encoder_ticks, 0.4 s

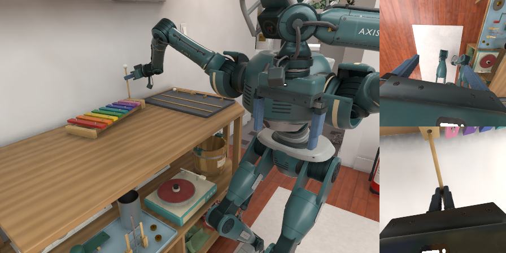R joints 143 45 97 91 143 51 53, 179 -856 175, 45 -84 -31, 88 47 0, 7. L joints 135 50 -105 112 124 -98 61, 364 202 250, 0 0 -100, 0 -100 0, 110. Torso joints 262. Base. Camera 802 433 476, -58 -71 -41, -76 65 -4
3670,2554,3153,3089,3677,2632,2650,7,3584,2613,850,3324,3456,935,2741,110,262,0,0,2048

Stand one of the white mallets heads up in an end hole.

3654,2581,3179,3083,3704,2644,2621,0,3584,2613,850,3324,3456,935,2742,110,262,0,0,2048
